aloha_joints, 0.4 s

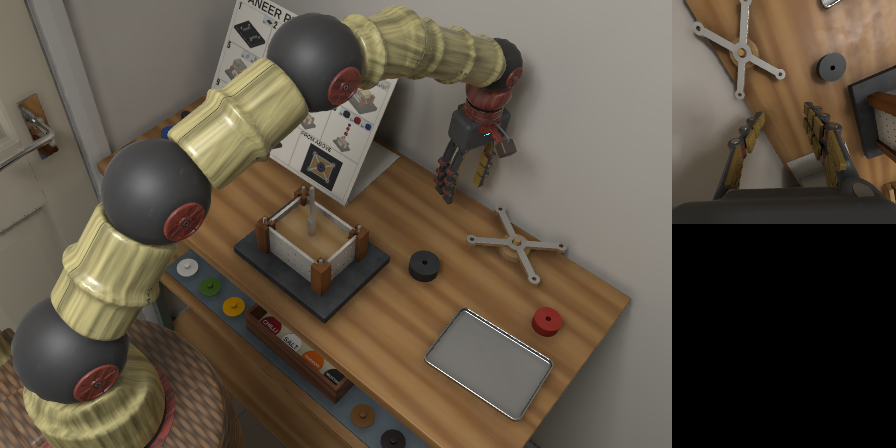R joints 6 41 21 59 1 59 -76, 769 -79 129, -1 1 -100, -94 35 1, 64. Torso joints 289. Base. Camera -51 -472 1081, 47 41 -78, 68 -73 3
[0.112, 0.721, 0.374, 1.030, 0.009, 1.022, -1.326, 0.49, 0.289, 0.000, 0.000, 0.000]

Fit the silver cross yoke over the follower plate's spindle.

[0.199, 0.867, 0.319, 0.893, 0.007, 1.063, -1.712, 0.49, 0.289, 0.000, 0.000, 0.000]
